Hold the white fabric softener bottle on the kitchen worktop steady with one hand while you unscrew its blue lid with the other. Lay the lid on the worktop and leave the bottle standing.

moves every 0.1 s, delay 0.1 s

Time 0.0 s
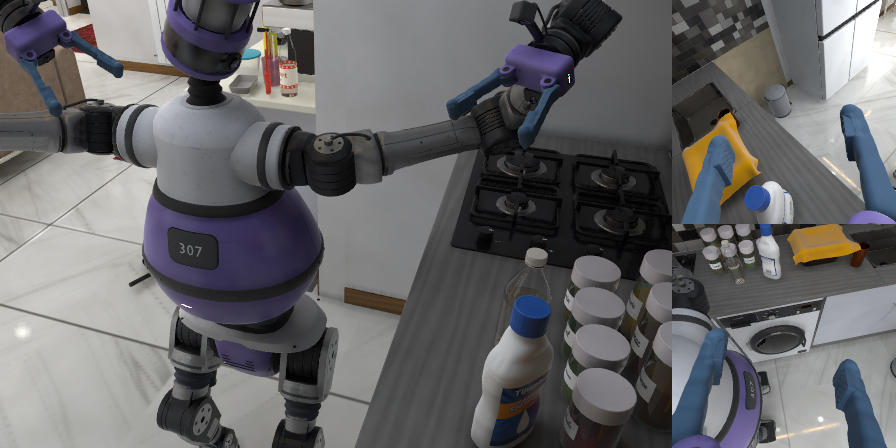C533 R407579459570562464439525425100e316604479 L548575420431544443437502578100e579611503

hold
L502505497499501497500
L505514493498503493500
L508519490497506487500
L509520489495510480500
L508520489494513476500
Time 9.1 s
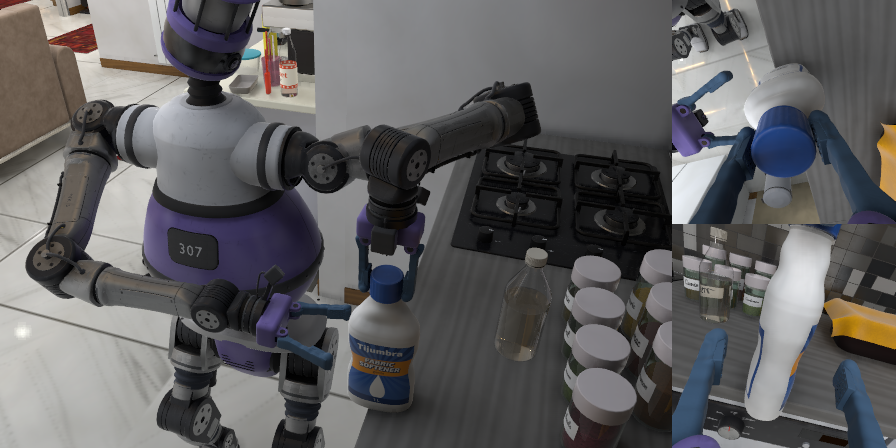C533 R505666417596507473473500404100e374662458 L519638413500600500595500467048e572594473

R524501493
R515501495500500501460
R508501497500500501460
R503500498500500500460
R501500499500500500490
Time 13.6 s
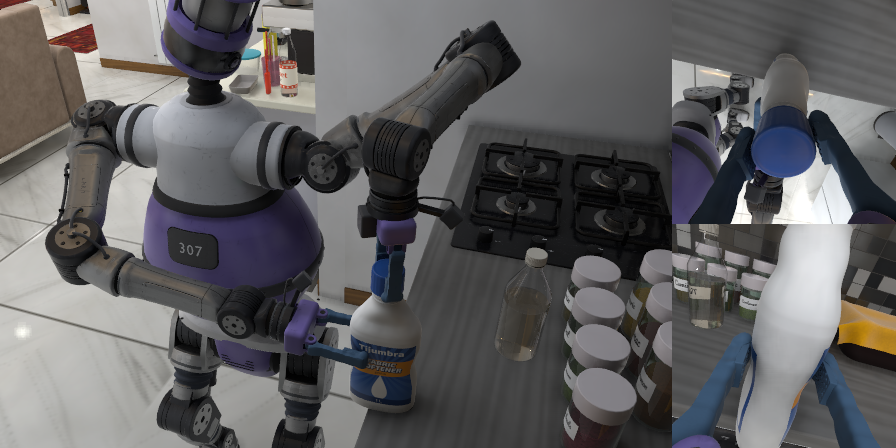C533 R514667414596507473473500404059e387650455 L519635413500600500516500401048e560573481

L499481501
L501482502
L513484510500502500500
L526489520501506500500
L536501528500513500500
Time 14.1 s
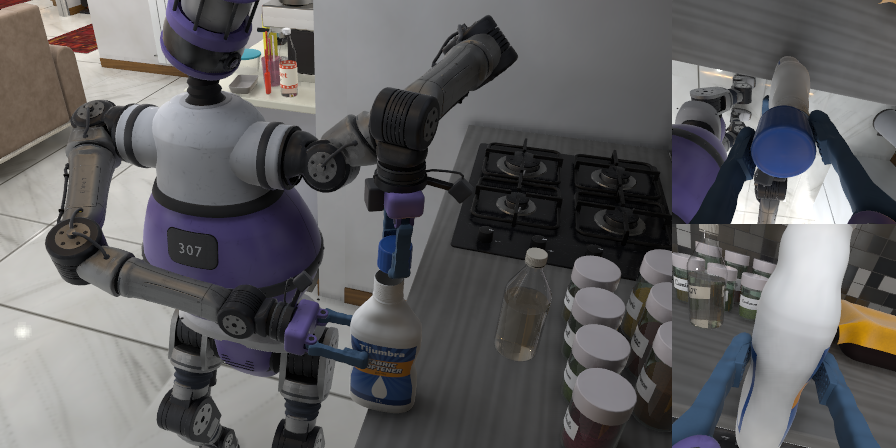C533 R515667414596507473473500404059e387650455 L523625416499600499513499401048e560572485

L540514531500520499500
L534533526501524499500
L525548519501524498500
L519556514501524498500
L516557513500525499500
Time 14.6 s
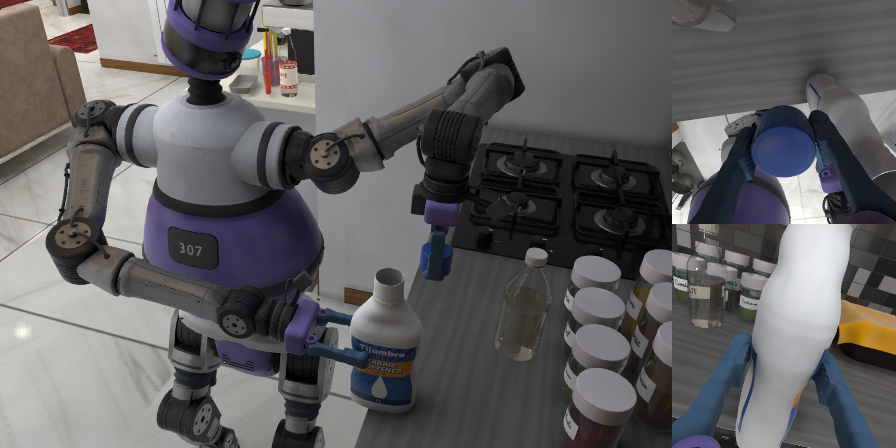C533 R515667414596507473473500404059e387650454 L541641429499600500474500403048e571589502

L515557513500525500500
L515557512500524499500
L513557510499524499500
L511556508499523500500
L507551506499516500500
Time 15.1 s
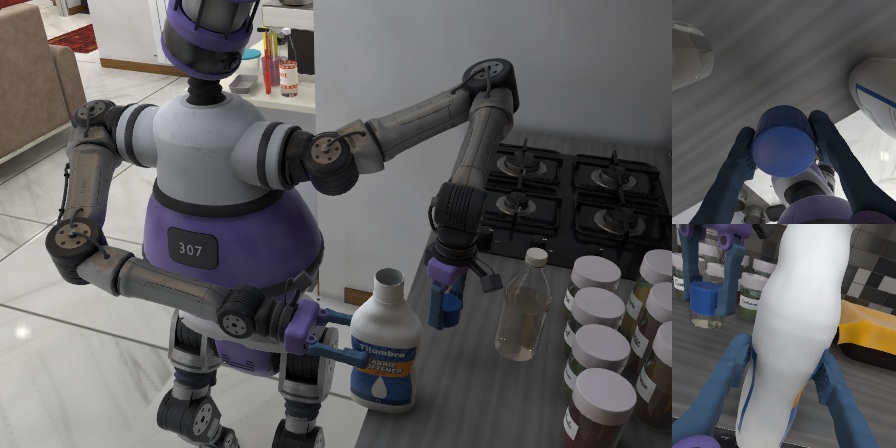C533 R515667414596507473473500404059e387650455 L548673435500600500433500426048e573596508

L504543504500509499500e505508488
L502533502500504499500
L500525500
L500517500
L500513500500500500526
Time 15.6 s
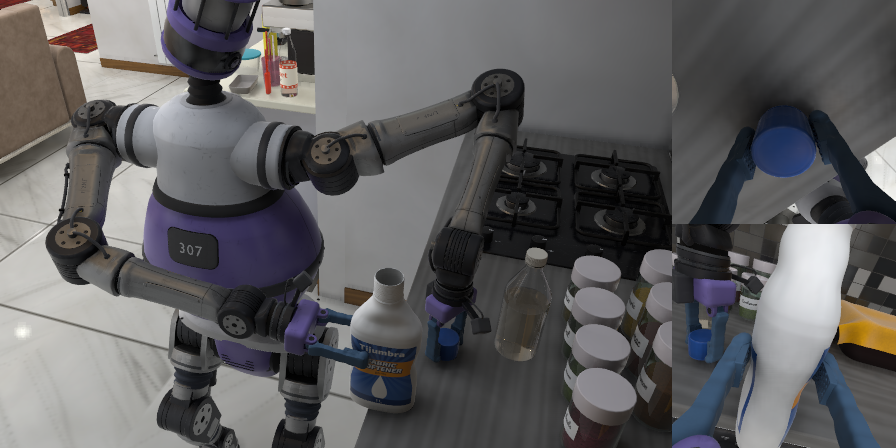C533 R515667414596507473473500404059e387650454 L550694437500600500424500435048e576600503

L500508500
hold
hold
hold
hold
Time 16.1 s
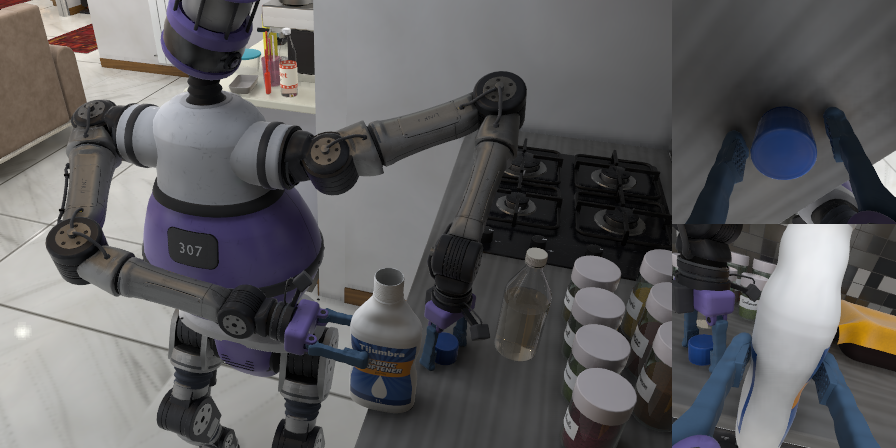C533 R515667414596507473473500404059e387650455 L550696437500600500424500435074e576600501

hold
hold
L500486500
L500469499499500500500
L498453498498503500500e493492523
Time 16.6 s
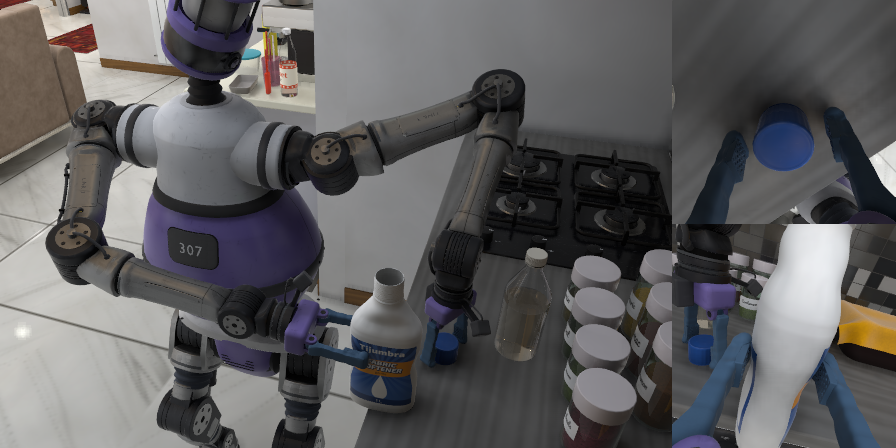C533 R515667414596507473473500404059e387650455 L550692437500600500424500435074e576600502

L496443496496507500500e493496527
L492439493493512499500e494500526
L490439491490515499500
L488439490490517498500
L488439489490518497500
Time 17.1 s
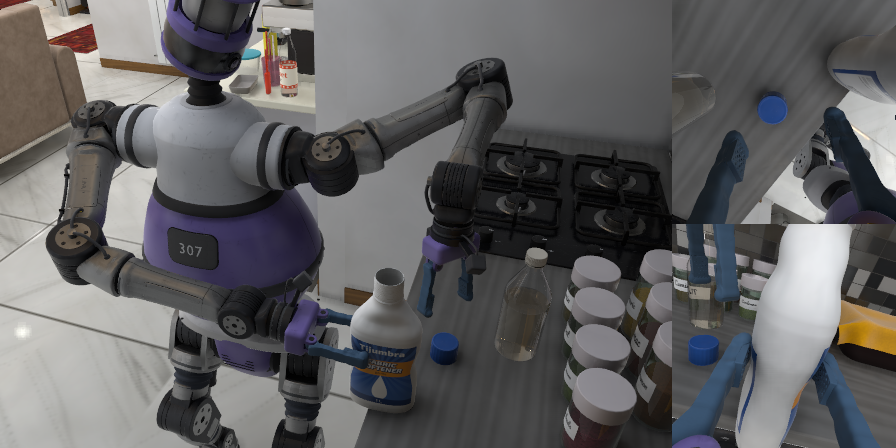C533 R515667414596507473473500404059e387650454 L546660433501599486413494451074e572598515

L488439489489517497500
L485440488489517496500e504505493
L477447484489517495500e507502478
L468457479490516495500e507496467
L461476477491514495500
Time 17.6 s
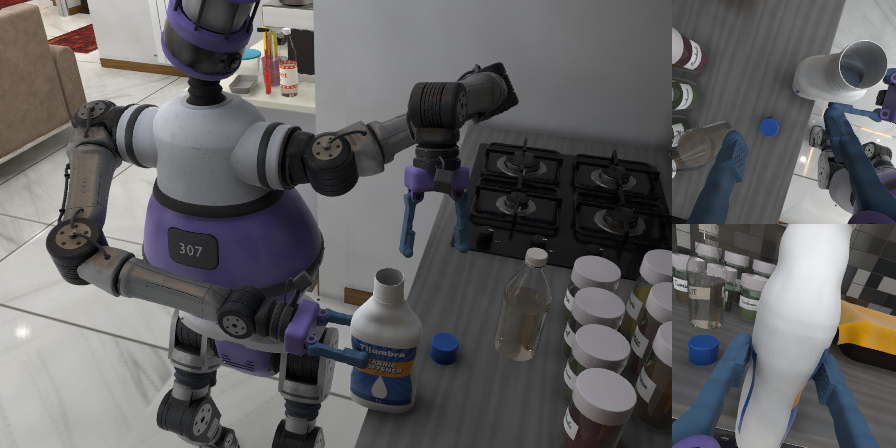C533 R515667414596507473473500404059e387651455 L537628426502594466402496483074e573599513

L460493478493510496500
L468502483496506498500
L477506489498503500500
L488504494
L496501498
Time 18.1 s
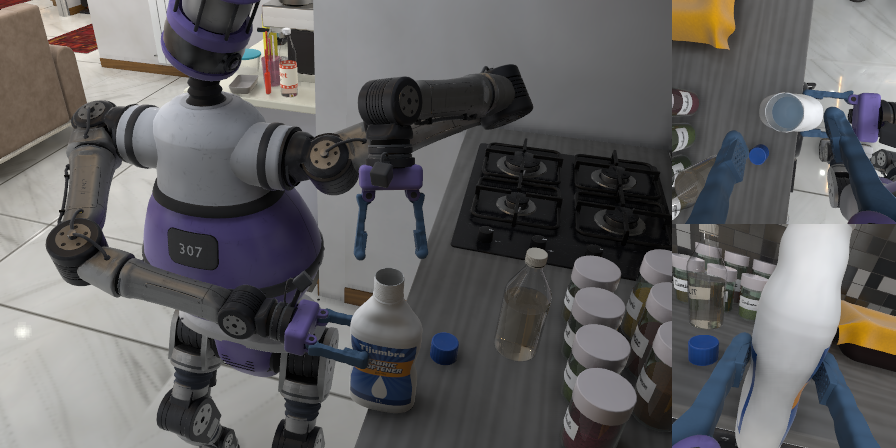C533 R515667414596507473473500404059e387651455 L520626417502591458400500496074e574595495

hold
hold
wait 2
L500501499
L501501499
hold
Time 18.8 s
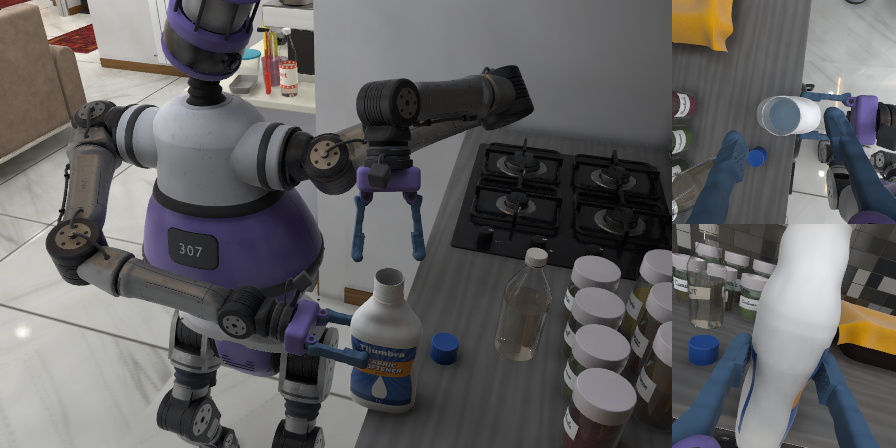C533 R515667414596507473473500404059e387651454 L520626416501591458400500497074e574595494

hold
hold
L500514493500500500494
L500528487
L500529486
L501521490499500500460
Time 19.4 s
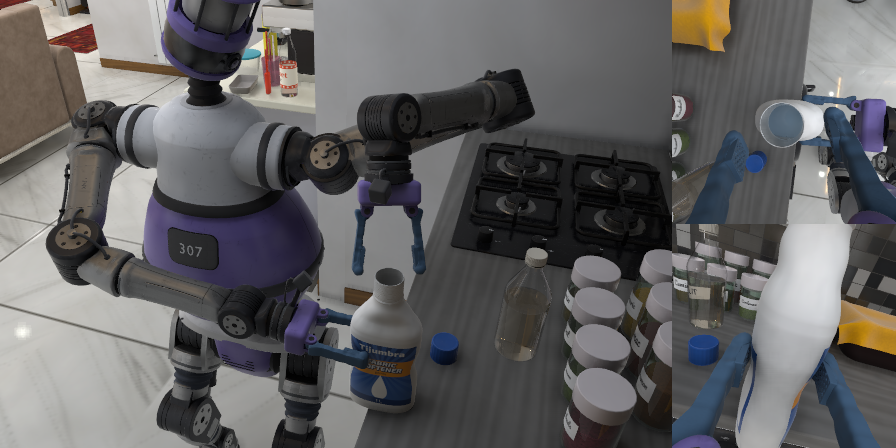C533 R515667414596507473473500404059e387651455 L520632413501591458400500497069e575596492

L500512495499500500460
L500504499500500500460
L500501499500500500490
L500501499500500500490
L500501499500500500490
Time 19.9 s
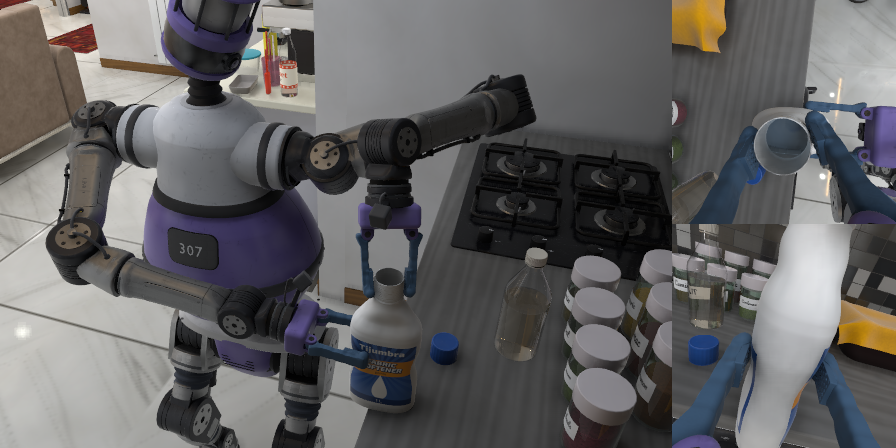C533 R515667414596507473473500404059e387651454 L520638411501590457400500497042e575597491

hold
hold
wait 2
R500500500500500500540
R500500500500500500540
R500500500500500500540
